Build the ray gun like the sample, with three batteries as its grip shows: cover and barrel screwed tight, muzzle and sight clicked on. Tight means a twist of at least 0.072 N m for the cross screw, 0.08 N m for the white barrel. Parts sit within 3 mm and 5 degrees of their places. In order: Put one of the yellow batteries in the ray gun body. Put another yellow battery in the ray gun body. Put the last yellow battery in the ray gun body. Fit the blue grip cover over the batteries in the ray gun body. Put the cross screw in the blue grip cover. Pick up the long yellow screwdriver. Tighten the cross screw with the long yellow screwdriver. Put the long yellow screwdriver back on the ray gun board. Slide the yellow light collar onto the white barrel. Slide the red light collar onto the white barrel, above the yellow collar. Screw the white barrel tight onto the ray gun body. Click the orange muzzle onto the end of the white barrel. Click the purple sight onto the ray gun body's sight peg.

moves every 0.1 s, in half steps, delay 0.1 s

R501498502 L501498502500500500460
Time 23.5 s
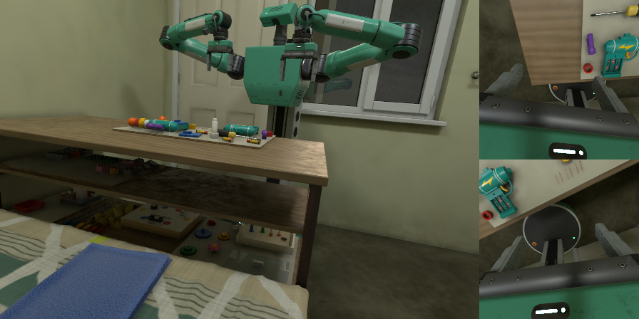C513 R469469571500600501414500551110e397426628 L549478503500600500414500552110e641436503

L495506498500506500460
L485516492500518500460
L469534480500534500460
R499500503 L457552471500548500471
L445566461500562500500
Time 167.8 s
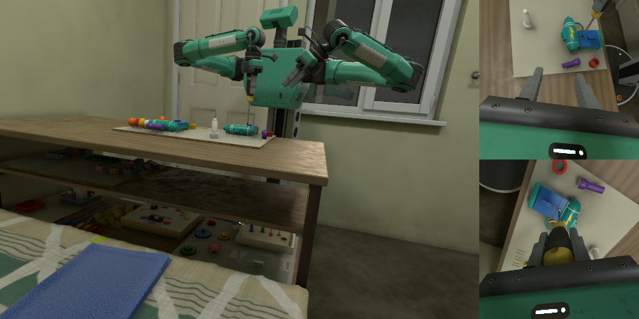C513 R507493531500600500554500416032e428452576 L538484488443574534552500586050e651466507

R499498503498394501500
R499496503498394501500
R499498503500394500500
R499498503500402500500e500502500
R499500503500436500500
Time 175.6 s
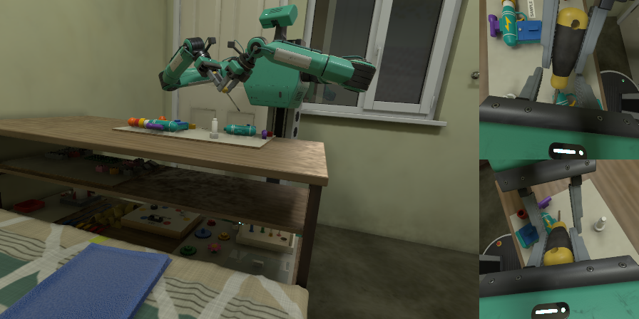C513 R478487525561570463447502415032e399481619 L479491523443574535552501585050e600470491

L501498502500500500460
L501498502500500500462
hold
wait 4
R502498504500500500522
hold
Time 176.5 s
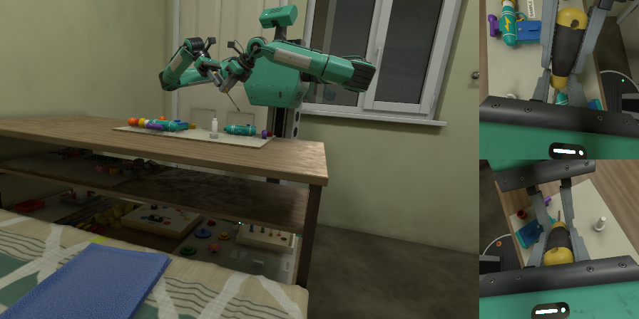C513 R478487525561570463447502415041e399481619 L479491523443574535552501585026e600470491

hold
hold
R496492505
R487482509
R474466519
R458450527
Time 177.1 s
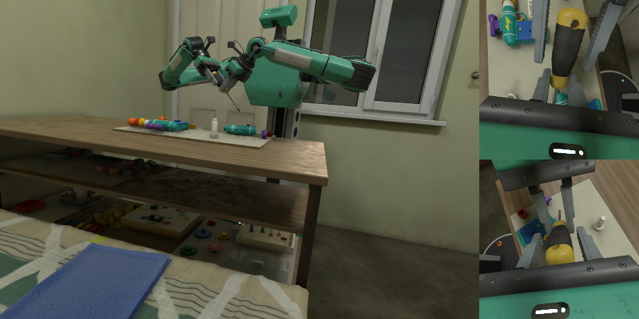C513 R476485526561570463447502415054e398479621 L479492523443574535552501585026e600470491

R444442534
R432444543
R428460547
R425478547e482488564
R437492538e486490555
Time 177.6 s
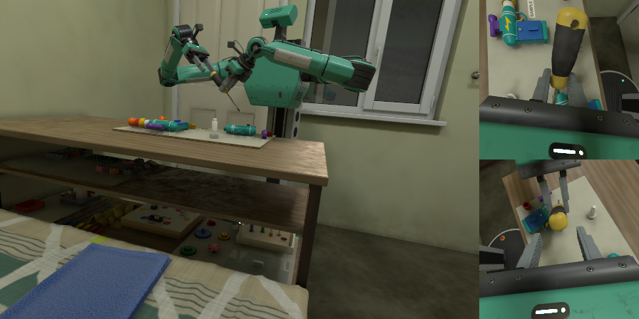C513 R459473536561570463447501415054e393474635 L479491523443574535552501585026e600470491

R454498529
R477498517 L504506495498498496500
R492498506 L510522485495494487500
L519548472490490476500
L527574456485486463500e480478497
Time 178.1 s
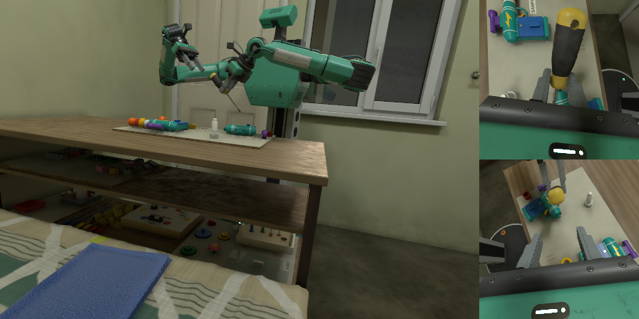C513 R450472541561570463447502415054e391473641 L480495521447579531550499587026e599469491

L534592444479480452500
L540604436474476443500
L541606437476478442500
R501498502 L538596444477480449500
L529576457482484462500e452496503
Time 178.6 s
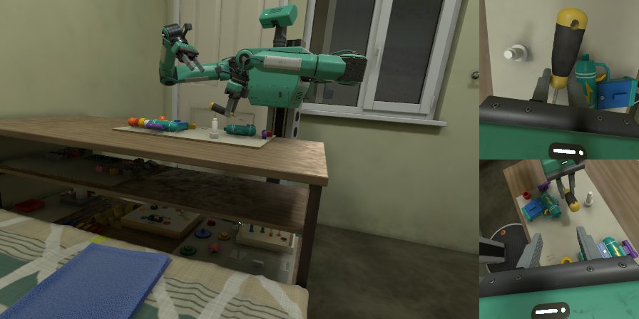C513 R450472541561570463447502415054e391473641 L488521505484598508532498595026e588466491

L520556474490490476500e463502504
L511528487494496489500
L505510497
hold
L501498502500500500500
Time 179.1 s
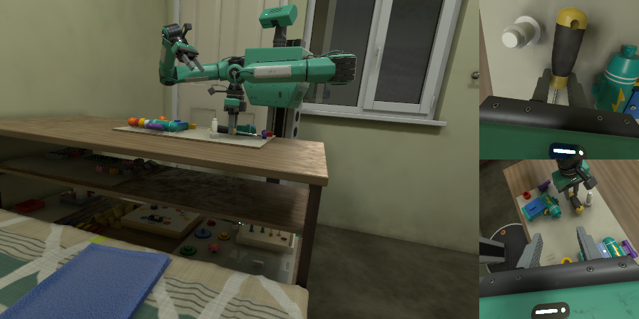C513 R450472541561570463447502415054e391473642 L492531500500600500526500597026e584466491

hold
L503500501
L503506501
L503508501
L501508502
L501508502
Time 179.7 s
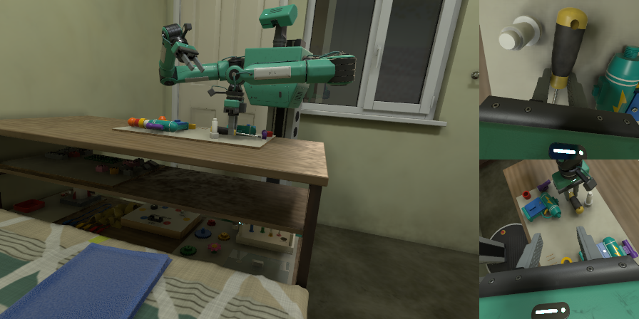C513 R450472541561570463447502415054e391473642 L492533500500600500526500597026e584467492

L503508501
L503508501
L503506501
L501506502
L501498502
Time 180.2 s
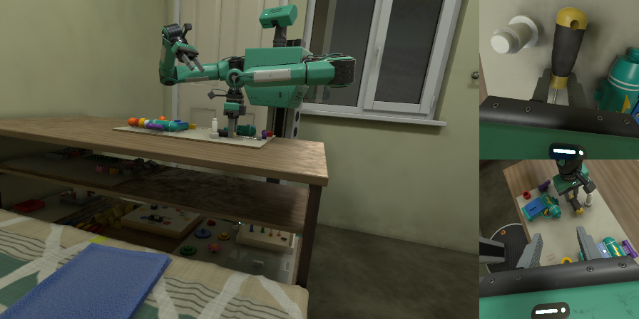C513 R450472541561570463447502415054e391473642 L492535500500600500526500597026e584468492

hold
hold
hold
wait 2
L503498501500500500513
hold
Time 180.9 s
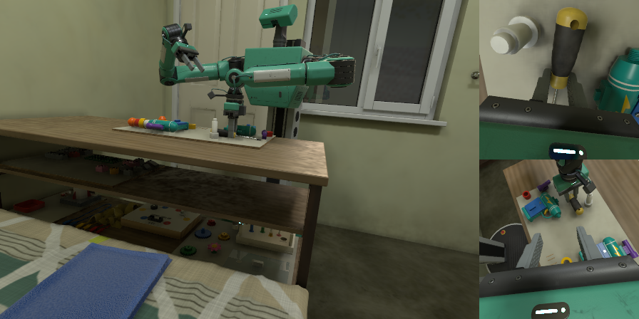C513 R450472541561570463447502415054e391473642 L492535500500600500526500597027e584468492

hold
hold
R496498505 L501490502
R482498514 L499476503500498500500
R463498524 L489462513500494500519
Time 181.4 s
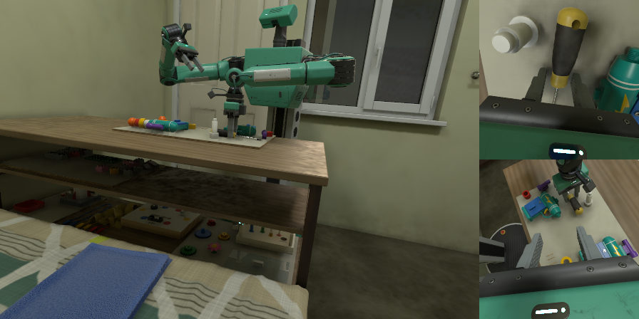C513 R448472542561570463447502415054e391473643 L492533500500600500525500597039e584467492

R443498537 L472454533500486500500
R422498548 L451456553500476500500
R407498559 L431468571500466500500
R405498560e498486569 L421482581500460500500e406494523
R415500554e500482559 L419488586500458500500
